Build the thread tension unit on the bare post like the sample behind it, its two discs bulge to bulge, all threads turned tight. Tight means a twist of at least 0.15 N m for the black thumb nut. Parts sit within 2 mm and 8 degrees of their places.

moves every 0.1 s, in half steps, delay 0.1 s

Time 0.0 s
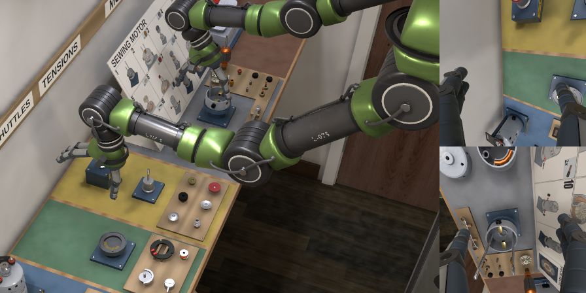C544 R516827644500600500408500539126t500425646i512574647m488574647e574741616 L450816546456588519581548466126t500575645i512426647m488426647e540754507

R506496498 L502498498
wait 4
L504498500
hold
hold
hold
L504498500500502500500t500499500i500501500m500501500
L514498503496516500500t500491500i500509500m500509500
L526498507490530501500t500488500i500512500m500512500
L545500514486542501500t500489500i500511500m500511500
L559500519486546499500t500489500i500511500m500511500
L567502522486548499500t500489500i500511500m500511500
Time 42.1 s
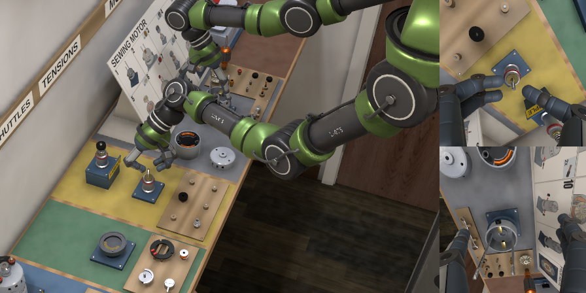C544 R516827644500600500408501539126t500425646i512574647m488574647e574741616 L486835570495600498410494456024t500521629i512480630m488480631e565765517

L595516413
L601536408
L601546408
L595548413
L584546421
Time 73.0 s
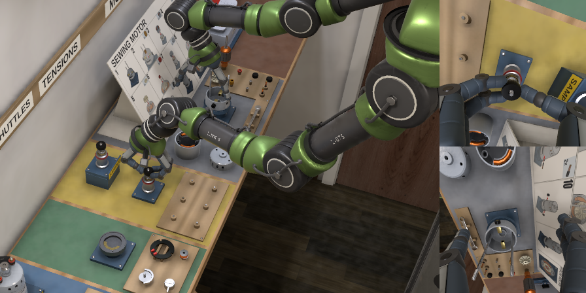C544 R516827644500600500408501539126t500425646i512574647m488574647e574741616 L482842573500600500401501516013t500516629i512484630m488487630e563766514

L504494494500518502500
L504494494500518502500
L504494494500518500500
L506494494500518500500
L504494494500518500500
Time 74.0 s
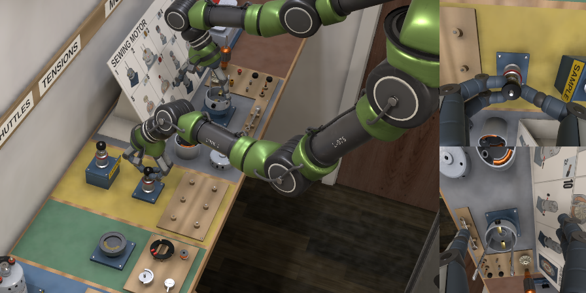C544 R516827644500600500408501539126t500425646i512574647m488574647e574741616 L483842574500600500408500539013t500516629i512484630m488487630e564767512

L504494494500518500500
L504494494500516500500
hold
hold
L504496498500498500500
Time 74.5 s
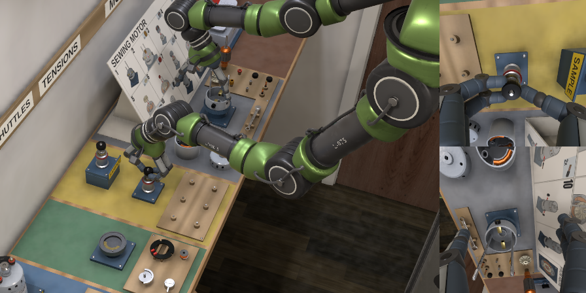C544 R516827644500600500408501539126t500425646i512574647m488574647e574741616 L483842574500600500412501548013t500516629i512484630m488487630e564767511

hold
hold
L504496496
hold
L502498498500500500500
hold
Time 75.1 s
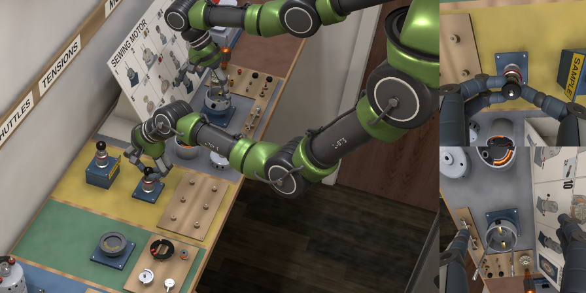C544 R516827644500600500408501539126t500425646i512574647m488574647e574741616 L483843574501600500411501546013t500516629i512484630m488487630e564767511

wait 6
Lt500488493i500510495m500507496
Lt500496498i500504499m500503499
Lt500501500i500499500m500499500
Lt500502500i500498500m500498500
Lt500503500i500497500m500497500
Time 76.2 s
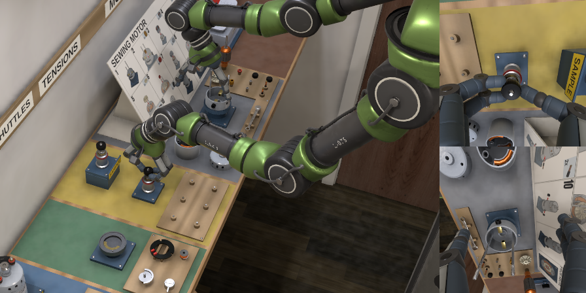C544 R516827644500600500408500539126t500425646i512574647m488574647e574741616 L483842574501600500411501546016t500518629i512482631m488486630e563767512

Lt500504500i500496500m500496500
Lt500506500i500494500m500491500
Li500497500
Lt500502500m500495500
hold
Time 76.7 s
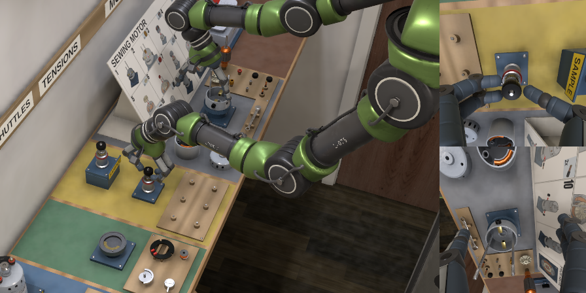C544 R516827644500600500408500539126t500425646i512574647m488574647e574740616 L483843574501600500411501546030t500524629i512477631m488477630e563767512

L502496498t500504500i500496500m500496500
L502484498t500510502i500490501m500490502
L502466496
L500442492
L495426480
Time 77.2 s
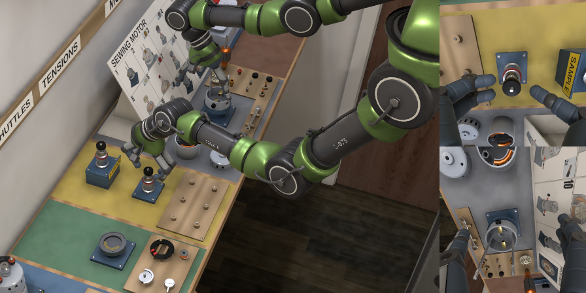C544 R516827644500600500408500539126t500425646i512574647m488574647e574741616 L483838573501600500411501547048t500533631i512468632m488468632e564767511

L479424453t500501500m500499500
L464432424
L464452424500498500500
L475470447
hold
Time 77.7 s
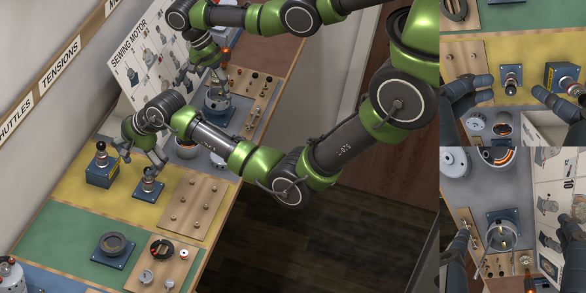C544 R516827643500600500408500539126t500425646i512574647m488574647e574740616 L477826562500600500411500546050t500534631i512467632m488467632e564769505

hold
hold
hold
hold
hold
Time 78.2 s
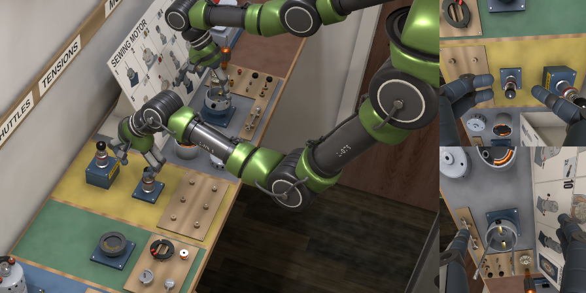C544 R516827644500600500408500539126t500425646i512574647m488574647e574740616 L476826561500600500411501546050t500534631i512467632m488467632e564769505

L500502500
hold
hold
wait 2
L500492492500488500500
L499486482500478500500
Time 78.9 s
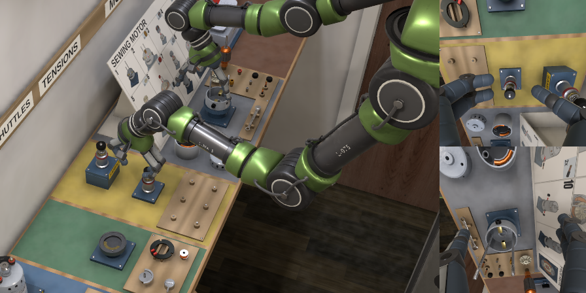C544 R516827644500600500408500539126t500425646i512574647m488574647e574740616 L476826561501600500410501545050t500534631i512467632m488467632e564769505

L496478470500468502500
L496472460500464502500
L496468456500464500500
L496468458500464500500
L496474466500464500500
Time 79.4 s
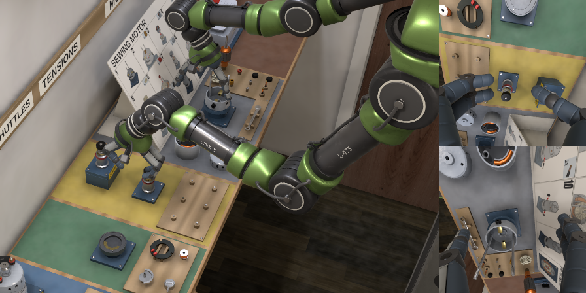C544 R516827643500600500408500539126t500425646i512574647m488574647e574741616 L475821554500600500402500522050t500534631i512467632m488467632e565770504

L499482476500464500500
L499488486500474500500
hold
hold
hold
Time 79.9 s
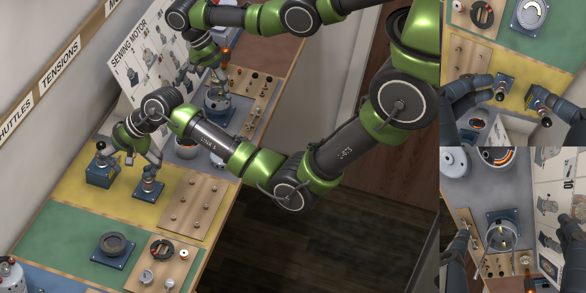C544 R516827644500600500408500539126t500425646i512574647m488574647e574740616 L474818551500600500400500506050t500534631i512467632m488467632e565770504

hold
hold
hold
hold
hold
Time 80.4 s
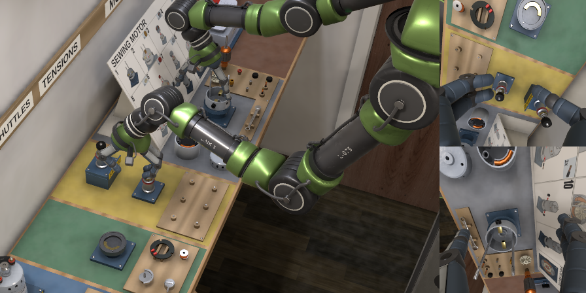C544 R516827643500600500408500539126t500425646i512574647m488574647e574740616 L474818551500600500400500506050t500534631i512467632m488467632e565770504

hold
hold
hold
hold
hold
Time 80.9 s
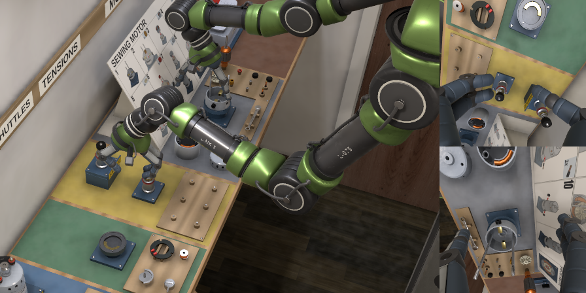C544 R516827644500600500408500539126t500425646i512574647m488574647e574740616 L474818551500600500400500506050t500534631i512467632m488467632e565770504

done
